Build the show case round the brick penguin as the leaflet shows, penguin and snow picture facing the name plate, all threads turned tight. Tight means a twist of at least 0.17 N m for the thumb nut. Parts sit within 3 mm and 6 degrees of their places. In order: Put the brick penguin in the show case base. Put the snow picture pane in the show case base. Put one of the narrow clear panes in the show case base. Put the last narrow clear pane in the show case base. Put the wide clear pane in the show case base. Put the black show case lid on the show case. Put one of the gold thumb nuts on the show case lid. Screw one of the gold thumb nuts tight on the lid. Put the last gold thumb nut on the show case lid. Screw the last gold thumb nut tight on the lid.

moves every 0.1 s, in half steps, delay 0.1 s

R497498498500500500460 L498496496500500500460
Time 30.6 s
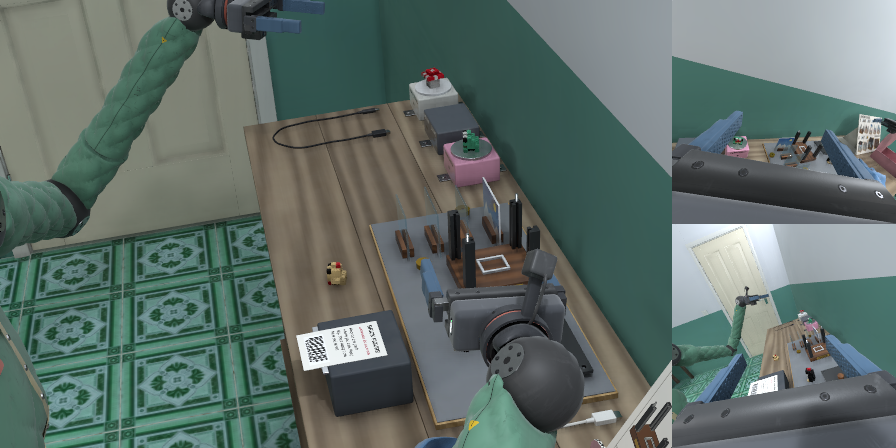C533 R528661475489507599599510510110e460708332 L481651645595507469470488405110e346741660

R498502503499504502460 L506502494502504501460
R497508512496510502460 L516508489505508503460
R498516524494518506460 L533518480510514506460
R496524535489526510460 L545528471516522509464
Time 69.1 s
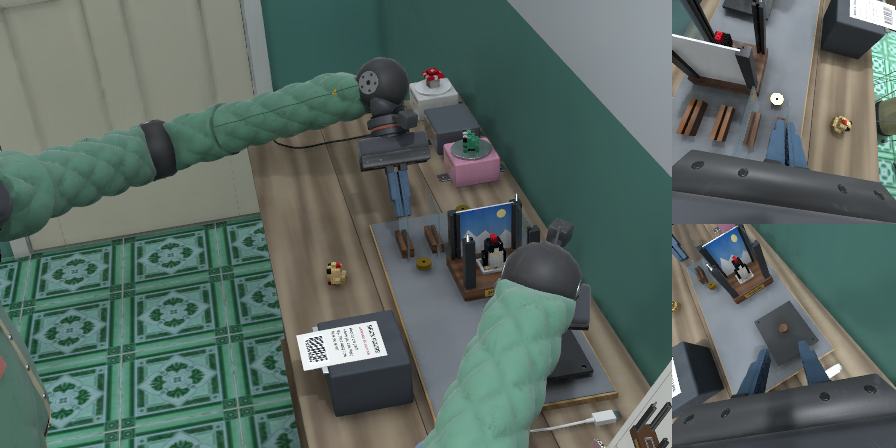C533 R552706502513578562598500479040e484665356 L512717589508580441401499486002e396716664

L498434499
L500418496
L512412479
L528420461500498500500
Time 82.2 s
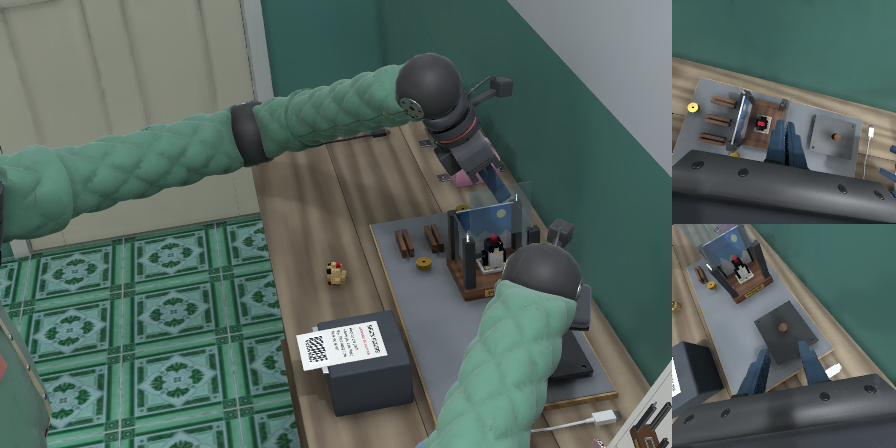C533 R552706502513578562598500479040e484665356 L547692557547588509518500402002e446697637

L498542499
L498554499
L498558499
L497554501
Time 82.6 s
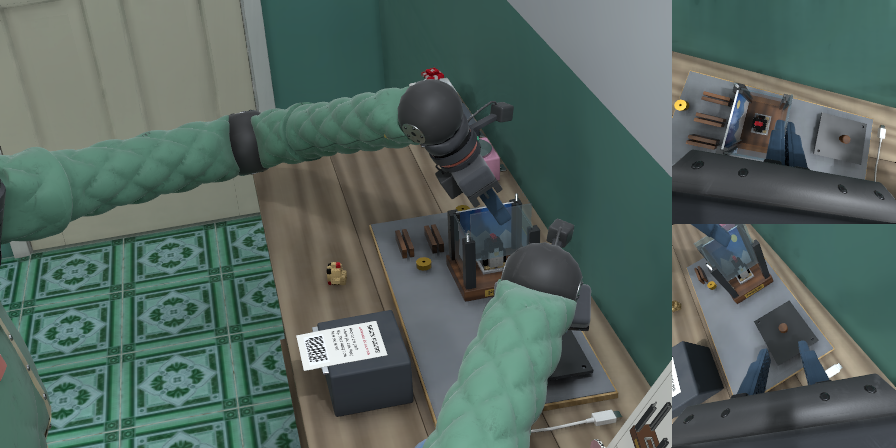C533 R552706502513578562598500479040e484665356 L547702557546588509518500402002e444701638

L497542501
L498526499
L498516499
L498508499
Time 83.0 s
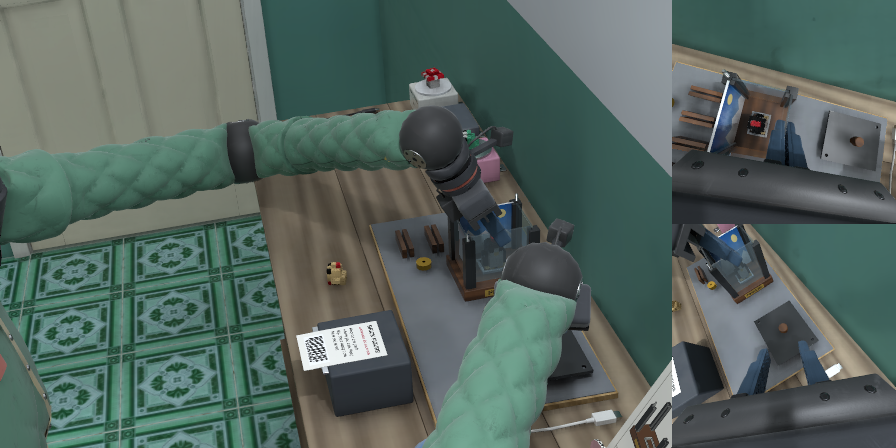C533 R552706502513578562598500479040e484665356 L547711557547588508518500402002e441706638

hold
hold
L497496501500500500522
hold
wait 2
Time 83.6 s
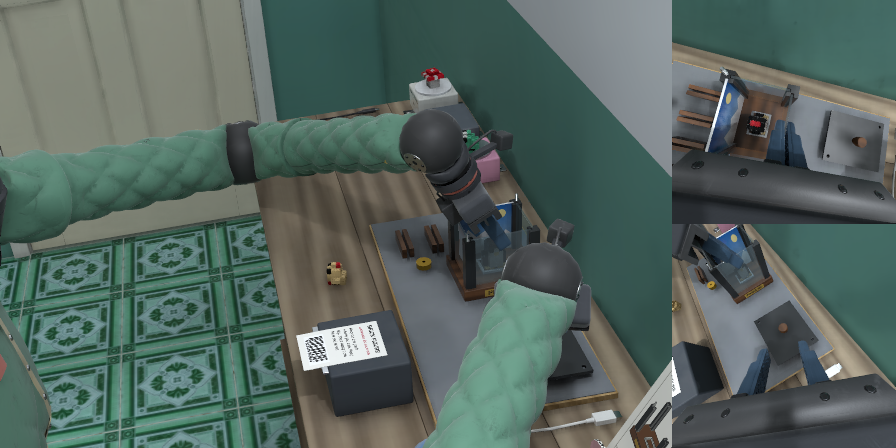C533 R552706502513578562598500479040e484665356 L547712557547588508518500402005e441707639

hold
hold
hold
hold
R496500502500506500500 L492480498
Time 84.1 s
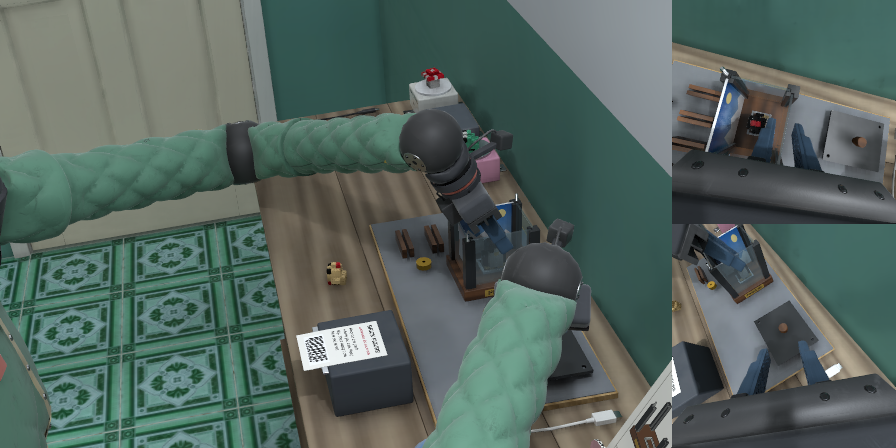C533 R552706502513578562598500479040e484665356 L547712557546588508518500402024e441707639

R496502507500514500500 L484462500
R495504513500524500500 L470446515501498498500
R493508517500532500500 L456440535501494498516
R492510518500536500500 L451458564500492496500
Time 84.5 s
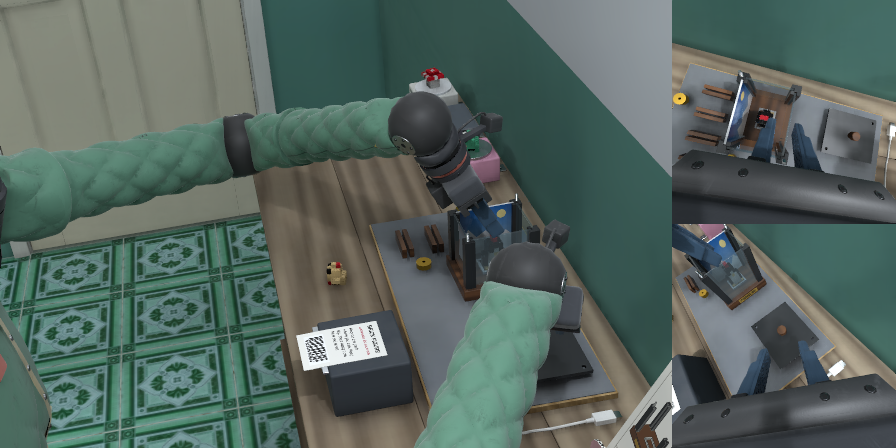C533 R551708504521578559594500467040e484663357 L543704560547588509519500402024e440704640

R492510518500538500500 L449480586501490494500
R493512519500538500500e516486535 L448494597502488497500
R495512520500538500500 L449496595502488497500
R493514519500540500500 L448494597503488495500
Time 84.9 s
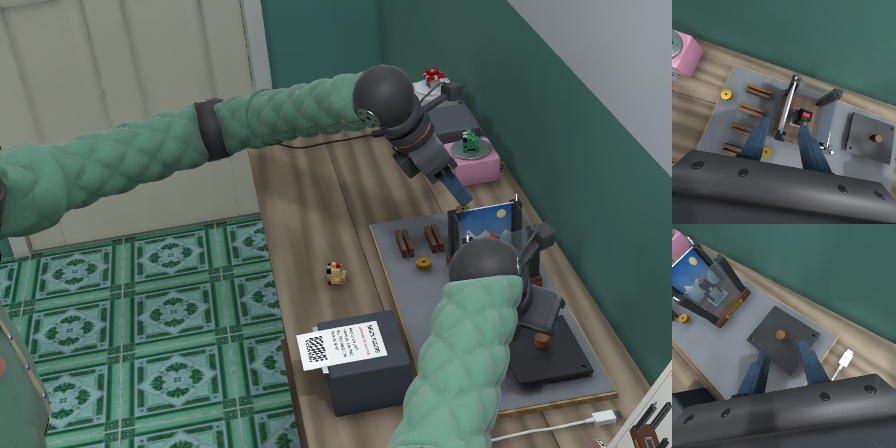C533 R550711508537578551581500441040e486659360 L532700578549586514527500404040e427701652

R494516515498538499500 L448494593501488494500
R495518516501538498500 L447492594501488494500
R497518517501536498500 L447494594503488495500
R501518514500530500500e520508549 L451494587503488495500
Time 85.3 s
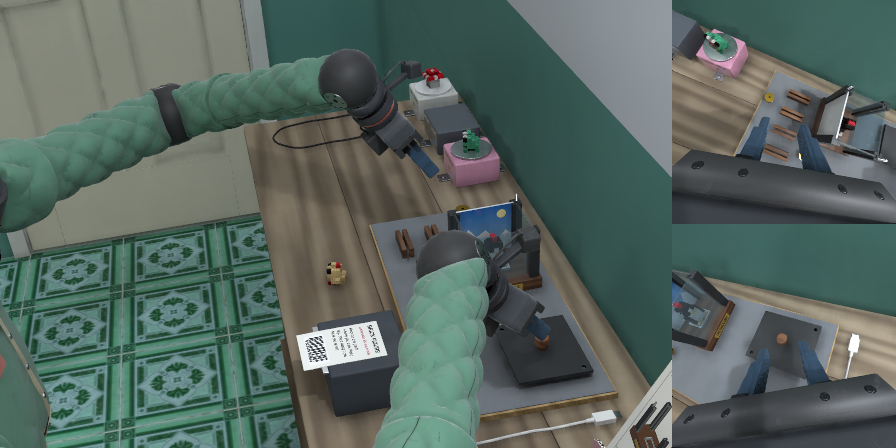C533 R549715512550577539561500421040e490658368 L521699600552583520535500406040e406698664

R505518512500524500500 L454494582503490495500
R506518510500516500500 L461494570502492497500
R506516506500508500500 L467494557502492497500
R503508502 L478494538501494498500
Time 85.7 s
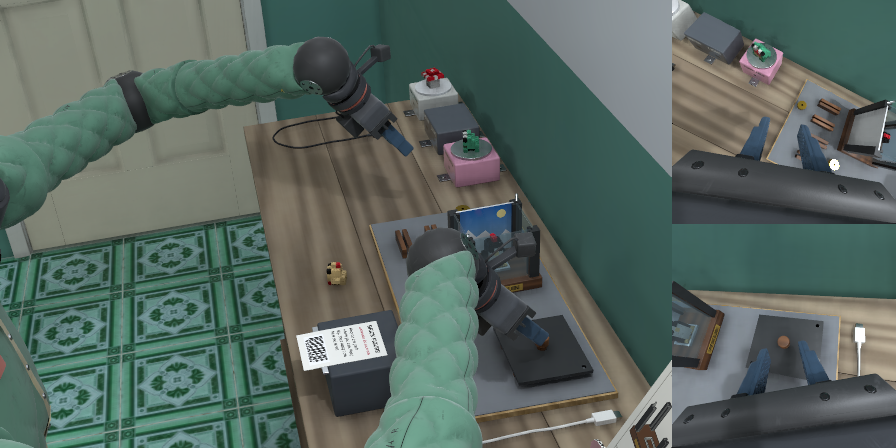C533 R551719515555577530548500412040e493660375 L513699617553581524542500409040e388694672

L484494523501496498500
R501498498 L491496511
hold
hold
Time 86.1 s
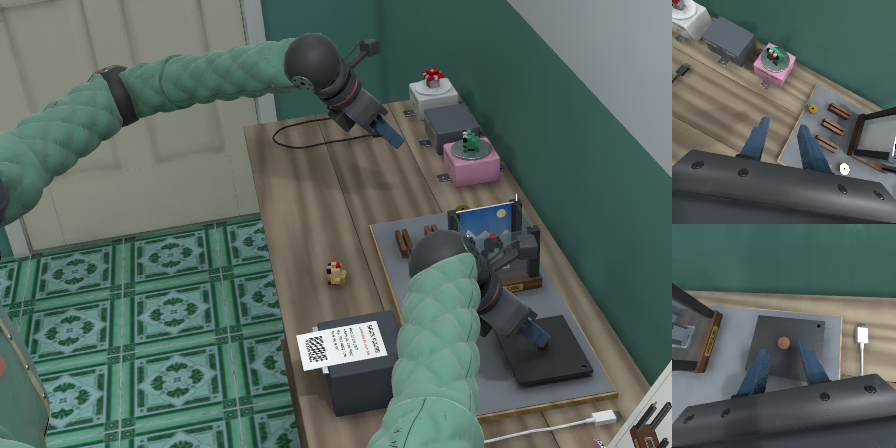C533 R551720516556577530548500412040e493661376 L510698622553580526544500410040e381691674

hold
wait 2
L500496496
hold
hold
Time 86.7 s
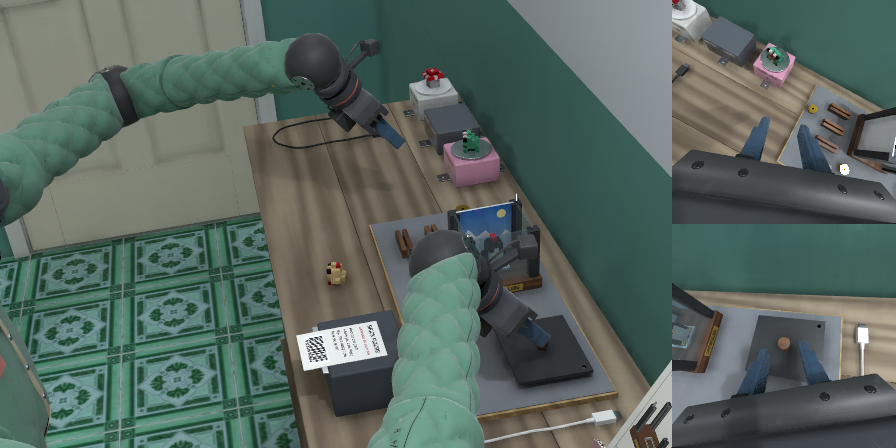C533 R551720516556577530548500412040e493661377 L510698622553581526544500410040e381691674

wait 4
R503506502
R509516505
R514522508
R515522506
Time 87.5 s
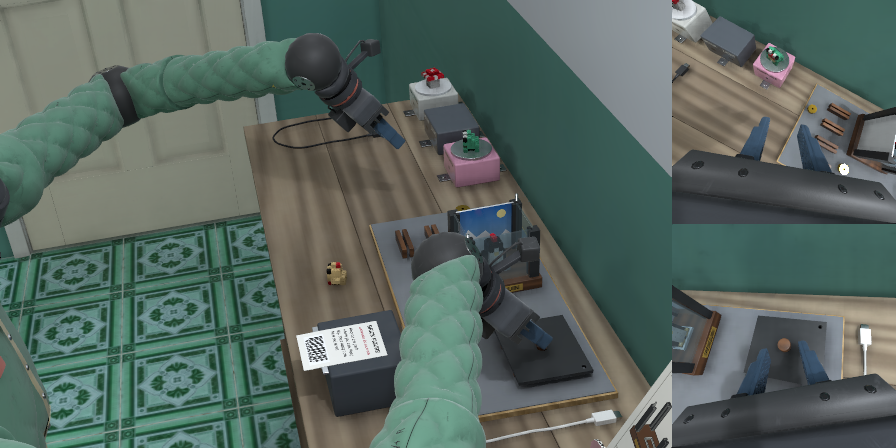C533 R552722516556577530548500412040e494662378 L510698622553581526544500410040e381691674

R513518505
R509512505
R503506502
hold
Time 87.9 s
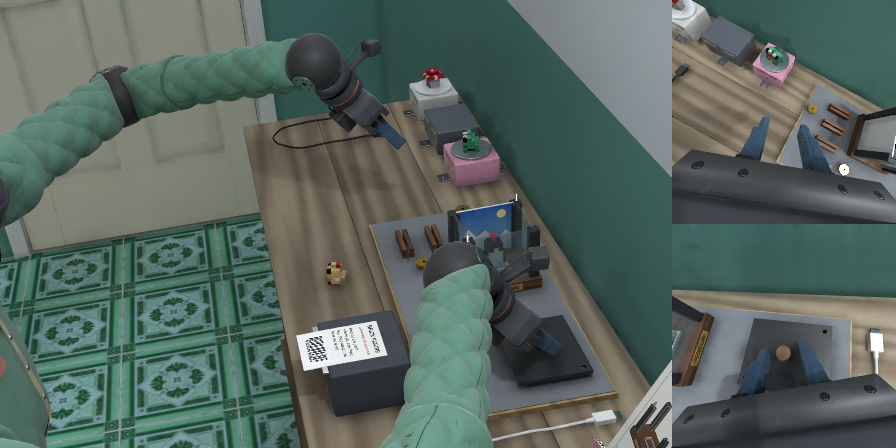C533 R556727518555578530548500412040e495665380 L510699622553581526544500410040e381691674

hold
R498496499500500500460
hold
hold
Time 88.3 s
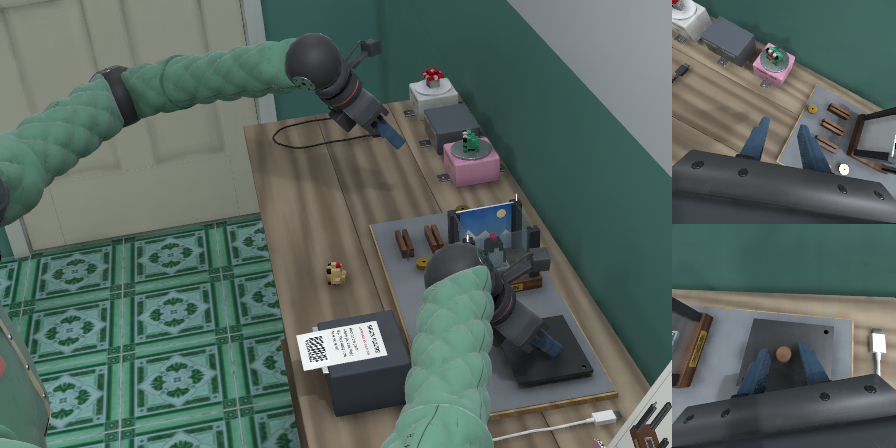C533 R556727518555578530548500412040e495665380 L510698622553581526544500410040e381691674

hold
hold
R498496496
Re503496511
Le508498498
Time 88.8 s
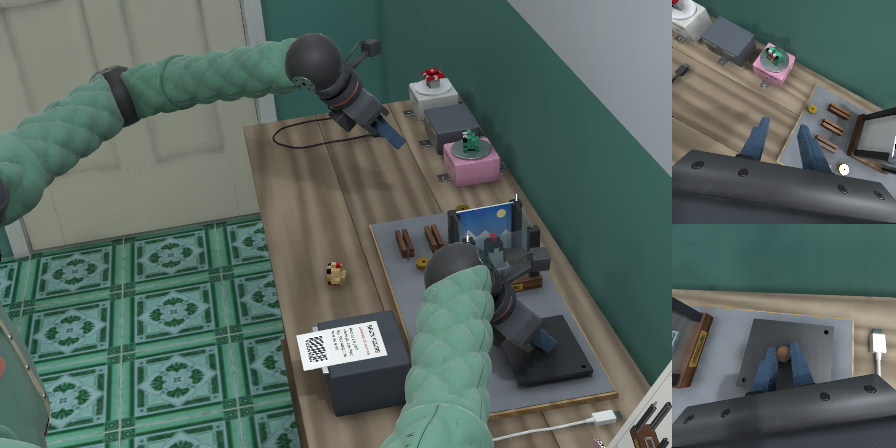C533 R556727518555578530548500412018e495665380 L510699622553581526544500410040e381691674

hold
hold
hold
R498476499500496500500
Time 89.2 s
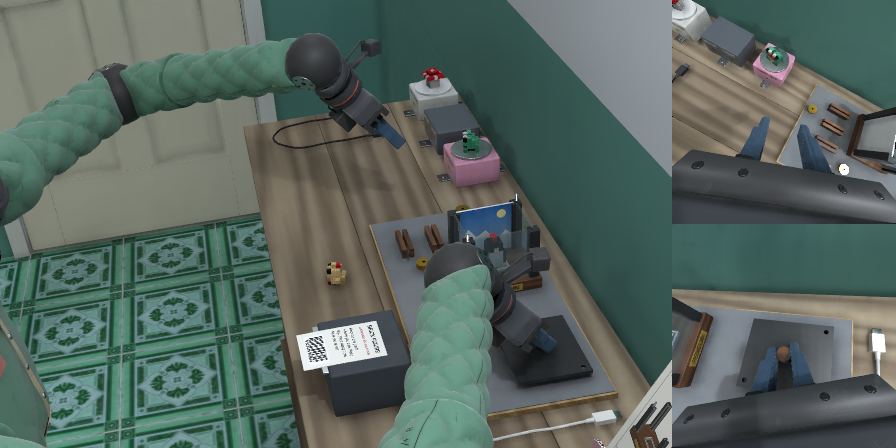C533 R556727518555578530548500412018e495664380 L510699622553581526544500410040e381690674

R497454501500490500500
R497426505500480500500 L497494498
R494408510500472500500
R491412523500466500500
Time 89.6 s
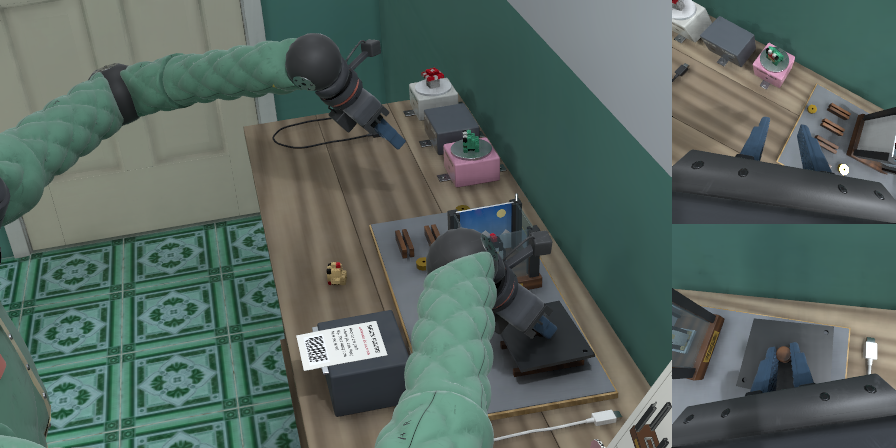C533 R556719519553578534555500416018e494660379 L510698622553581526544500410040e381690675

R490428533500462500500e502478513
R489448542500460500500e506486525
R489460547503462499500
R489472551502462501500
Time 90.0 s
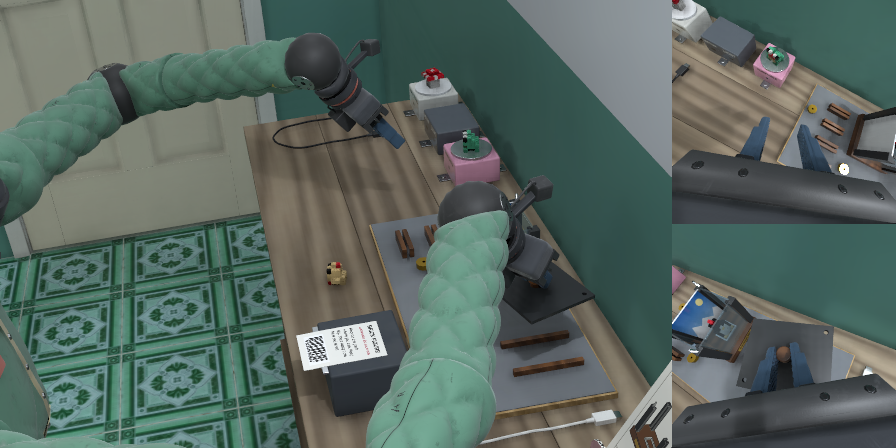C533 R554704526541578547575499434018e493653379 L510698622553581526544500410040e381690675

R487480550500462500500
R485484554501460498500
R484490555503460499500
R485492554502462501500
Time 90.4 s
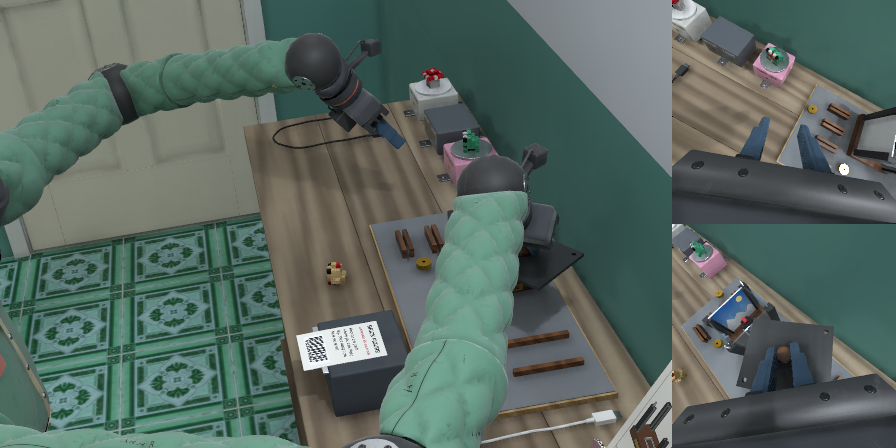C533 R551699538526578557591500459018e496656387 L510698622553581526544500410040e381690675

R485490554500462500500
R485490554500462500500
R486490552500462500500
R485490554501462498500
